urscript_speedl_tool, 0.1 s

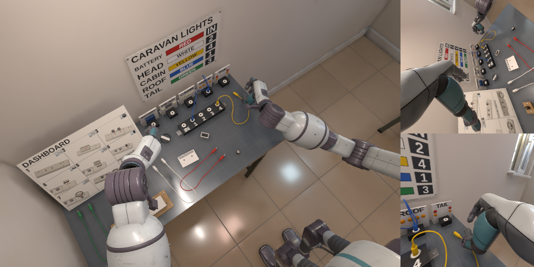R 221 1036 670, -40 82 41, 31 -30 90, 8, tips 24 37 133, 26 79 135, 8 54 93. L -202 788 280, -49 82 31, -54 0 -84, 119, tips 21 14 152, 30 -130 154, 6 -130 154. Base. Camera 1911, 0 92 40, 100 0 0

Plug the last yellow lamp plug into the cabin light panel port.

speedl(in_tool([-0.039, -0.004, 0.068, 0.20, 0.08, 1.03]), a=5) # right
rq_move(237) # right
set_thumb([0.000, 0.000, 0.000]) # right
set_index([0.000, 0.000, 0.000]) # right
set_middle([0.000, 0.000, 0.000]) # right
speedl(in_tool([0.000, 0.000, 0.000, 0.00, 0.00, 0.00]), a=5) # left
rq_move(0) # left
set_thumb([0.000, 0.000, 0.000]) # left
set_index([0.000, 0.000, 0.000]) # left
set_middle([0.000, 0.000, 0.000]) # left
set_base([0.000, 0.000, 0.00])
